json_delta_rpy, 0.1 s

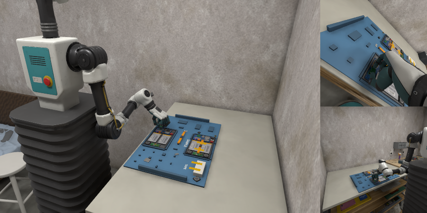R 338 -372 29, 1 0 -100, 10 -99 0, 7, tips 17 31 107, 18 61 108, 7 45 63, -10 42 56, -22 42 51. Base. Camera -761 -780 682, 86 32 -40, 36 -93 0

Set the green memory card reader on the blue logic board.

{"arm": {"position": {"x": -0.6, "y": 0.0, "z": -1.5}, "rotation": {"roll": -0.1, "pitch": 0.0, "yaw": -1.2}, "grip": 0.00}}
